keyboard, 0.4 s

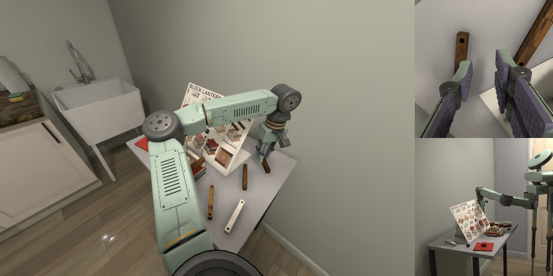R 228 427 409, 0 100 -1, -98 -1 -20, 25. Base. Head 9 39. Camera 1339, 0 63 77, 100 0 0

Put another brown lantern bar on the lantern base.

> d24 f20 w15 e6
